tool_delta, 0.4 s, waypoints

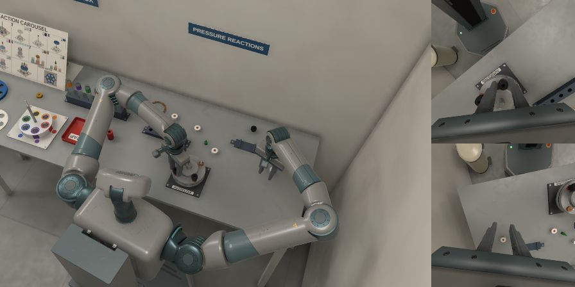R 296 1421 827, 0 100 1, -78 -1 62, 36. L -73 1513 883, 0 100 0, -66 0 75, 36. Base. Camera 1623, 5 83 56, 100 -6 0

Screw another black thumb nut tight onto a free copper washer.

R500500500500500501500 L500500500500500380500 B501500500
